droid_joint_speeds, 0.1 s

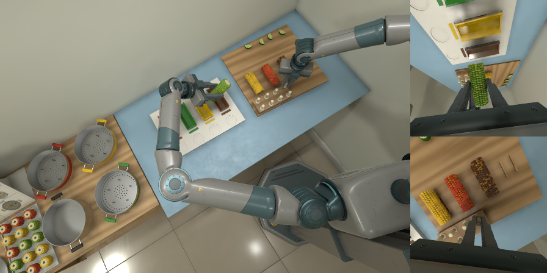R joints 120 1 -129 89 -54 58 94, 600 43 85, 0 0 -100, -45 -89 0, 14. L joints 112 68 -112 86 -40 71 109, 619 383 182, 12 -70 -71, 98 17 0, 45. Torso joints 616. Base. Camera 187 499 1086, 26 -1 -96, -27 -96 -7

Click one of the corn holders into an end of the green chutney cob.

[0.07, 0.12, 0.38, -0.29, 0.30, 0.23, -0.23, 1.00, -0.01, -0.01, 0.00, -0.01, 0.00, 0.00, -0.01, 0.74, 0.000, 0.000, 0.000, 0.00]
